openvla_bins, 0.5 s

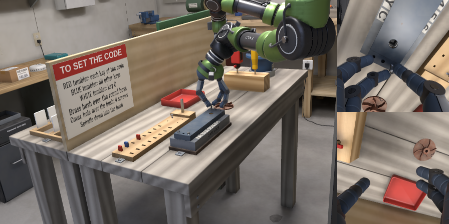R 216 -241 1469, 10 93 34, -18 36 -92, 72, tips 0 -45 145, 12 44 147, -12 44 147. L 147 -33 1235, 6 94 34, -99 0 17, 16, tips 0 9 146, 12 -38 146, -12 -11 146. Base. Camera 490, -10 -93 -34

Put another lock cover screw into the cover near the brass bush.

128 128 128 128 128 128 146 128 128 128 128 128 128 128 128 128 128 132 129 128 128 128 2 128 128 128 128 128 128 128 128 128 128 128 128
